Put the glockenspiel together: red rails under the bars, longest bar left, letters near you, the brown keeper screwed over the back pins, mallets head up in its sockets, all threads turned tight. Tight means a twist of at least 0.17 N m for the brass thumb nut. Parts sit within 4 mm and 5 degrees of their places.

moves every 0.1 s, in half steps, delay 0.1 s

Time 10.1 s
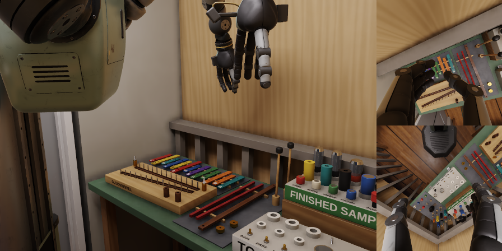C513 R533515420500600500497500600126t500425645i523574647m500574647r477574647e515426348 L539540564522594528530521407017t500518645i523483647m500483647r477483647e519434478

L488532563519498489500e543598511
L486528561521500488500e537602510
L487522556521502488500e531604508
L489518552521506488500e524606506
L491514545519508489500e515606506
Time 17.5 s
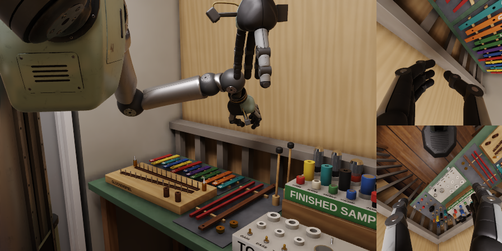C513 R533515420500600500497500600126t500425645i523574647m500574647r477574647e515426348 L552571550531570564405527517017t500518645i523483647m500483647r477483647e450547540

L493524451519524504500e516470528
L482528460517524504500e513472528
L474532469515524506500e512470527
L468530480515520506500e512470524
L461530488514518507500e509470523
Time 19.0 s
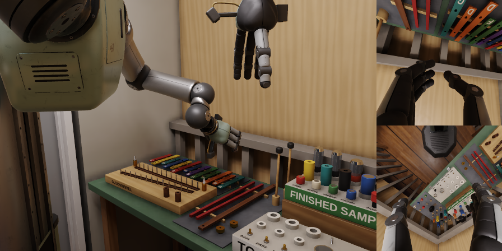C513 R533515420500600500497500600126t500425645i523574647m500574647r477574647e515426348 L535587543549556566419503558017t500518645i523483647m500483647r477483647e455527557

hold
hold
L499498496500502500500
L502500493497502500500
L505502488496502501500
L507504481493504504500
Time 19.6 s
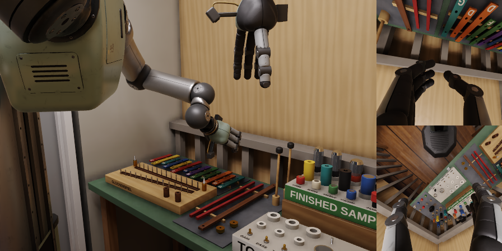C513 R533515420500600500497500600126t500425645i523574647m500574647r477574647e515426348 L535587542550557565419504559017t500518645i523483647m500483647r477483647e456526557

L511506473490508503500
L513506468488508505500
L514508464487508506500
L514510457485510507500
L515508456484512509500
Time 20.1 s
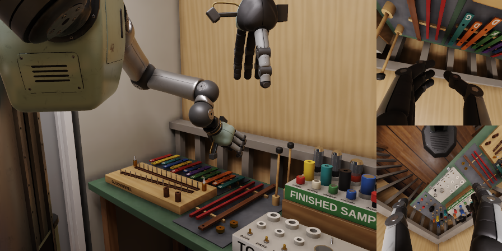C513 R533515420500600500497500600126t500425645i523574647m500574647r477574647e515426348 L538590535551565556422506563017t500518645i523483647m500483647r477483647e461526557

L511508454482512510500e537466513
L508506457481512511500e537464510
L502506456480512514500e536466506
L499506459482512515500e534466506
L495504463483512517500e531462505
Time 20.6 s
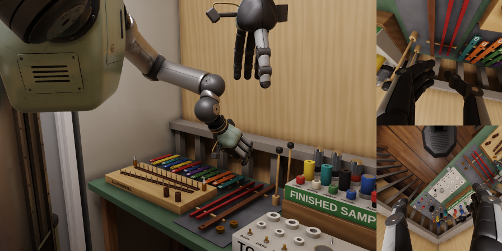C513 R533515420500600500497500600126t500425645i523574647m500574647r477574647e515426348 L541593523548578539429510569017t500518645i523483647m500483647r477483647e470518559

L490504467484510519500e532462507
L487502472484508519500e529458507
L482500479486508520500e522458508
L477496482486506520500e518460506
L473494486484504521500e514458507
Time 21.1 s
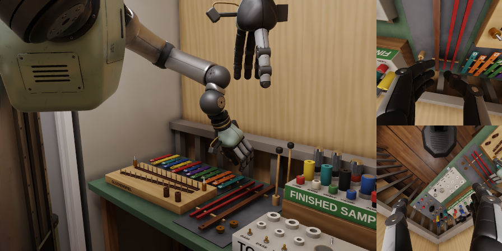C513 R533515420500600500497500600126t500425645i523574647m500574647r477574647e515426348 L538595515536590523433509574017t500518645i523483647m500483647r477483647e478507560

L471494490487502522500e515458506
L471492493488500520500e514460504
L471490496488500520500e510460505
L469488497490500519500e505468503
L470488499491498518500e504470505
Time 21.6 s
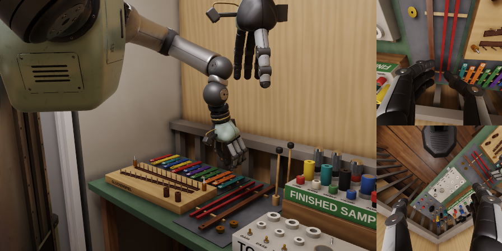C513 R533515420500600500497500600126t500425645i523574647m500574647r477574647e515426348 L531594513518598510433505574017t500518645i523483647m500483647r477483647e481496562

L472488500492496515500e503470503
L476488499493496514500e503476503
L477490498493498514500e503484500
L480490498495498510500e500482503
L486492499495498507500e500488500
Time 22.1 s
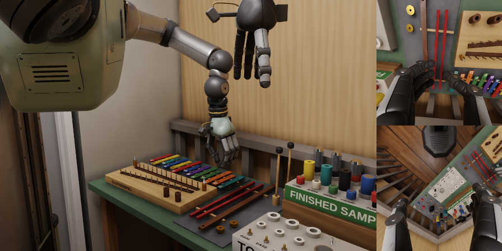C513 R533515420500600500497500600126t500425645i523574647m500574647r477574647e515426348 L523591513504600502430501572017t500518645i523483647m500483647r477483647e481489563

L490494498497498505500e501490502
L493496498
hold
hold
hold
hold
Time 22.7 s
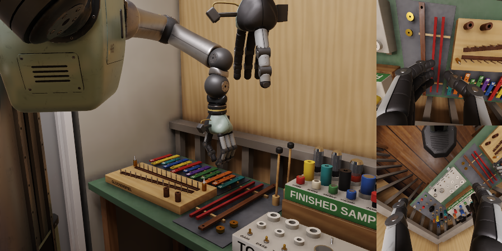C513 R533515420500600500497500600126t500425645i523574647m500574647r477574647e515426348 L521590513500600500429500571017t500518645i523483647m500483647r477483647e480486564

hold
L499498498
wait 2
L495508491
L493520482500502500500t500499500i500501500m500501500r500501500
L489538468
L485554455500502500500
L483562449500504500500
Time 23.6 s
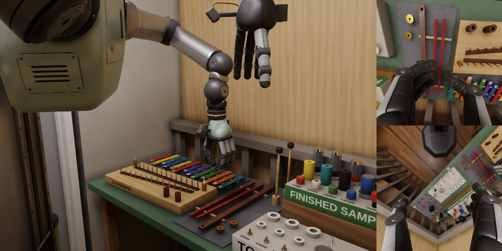C513 R533515420500600500497500600126t500425645i523574647m500574647r477574647e515426348 L520595509500600500430500571016t500518645i523484647m500484647r477484647e483489562

L484558450
L487540463500502500500
L490522479
L494510490
L496504495
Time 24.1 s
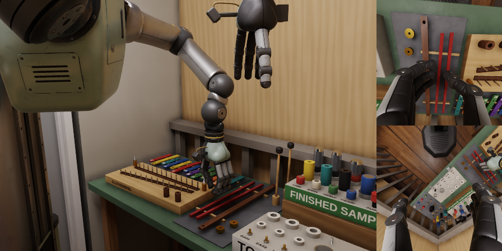C513 R534515420500600500497500600126t500425645i523574647m500574647r477574647e515426348 L517608499500600500432500573016t500517645i523484647m500484647r477484647e492497556

L497500497
hold
hold
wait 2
L504502505
L513508512
